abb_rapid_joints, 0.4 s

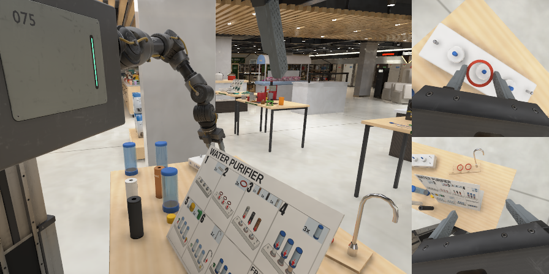R joints 105 34 -70 105 -84 14 -77, 538 -121 486, 21 46 -86, 91 -42 0, 110. L joints 18 100 -70 109 -30 -31 -17, 254 706 120, 17 41 -90, 92 -39 0, 58. Torso joints 845. Base. Camera 476 -378 480, -24 94 -26, 97 24 0
T_ROB_R: MoveAbsJ [104.7,33.5,-69.6,105.0,-83.6,14.1,-76.5], vmax, fine, tool0;
T_ROB_R: g_MoveTo 110.0;
T_ROB_L: MoveAbsJ [17.5,100.1,-69.8,109.2,-30.4,-31.1,-16.7], vmax, fine, tool0;
T_ROB_L: g_MoveTo 58.5;
Set_torso [845.3];
Set_base [0.0,0.0,0.0];

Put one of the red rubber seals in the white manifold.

T_ROB_R: MoveAbsJ [104.7,33.6,-69.6,105.0,-83.6,14.1,-76.6], vmax, fine, tool0;
T_ROB_L: MoveAbsJ [13.7,99.9,-77.5,100.0,-19.5,-26.8,-13.7], vmax, fine, tool0;
T_ROB_L: g_MoveTo 43.0;
Set_base [0.2,0.0,0.0];
